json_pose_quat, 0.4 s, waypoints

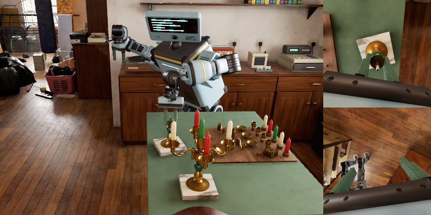R 320 -388 234, 0 0 -100, 0 -100 0, 110. L 566 466 132, 14 16 -98, 67 -75 -3, 30. Base. Camera 1362 1376 702, -58 -72 -38, -78 63 1
{"right": {"position": [0.320, -0.388, 0.234], "rotation": [0.000, -1.000, 0.001, 0.000], "gripper": 0.110}, "left": {"position": [0.566, 0.466, 0.132], "rotation": [0.052, -0.930, -0.353, -0.093], "gripper": 0.030}, "base": [0.000, 0.000, 0.000]}

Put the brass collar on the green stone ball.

{"right": {"position": [0.320, -0.387, 0.233]}, "left": {"position": [0.566, 0.466, 0.128], "rotation": [0.052, -0.930, -0.353, -0.094], "gripper": 0.046}}
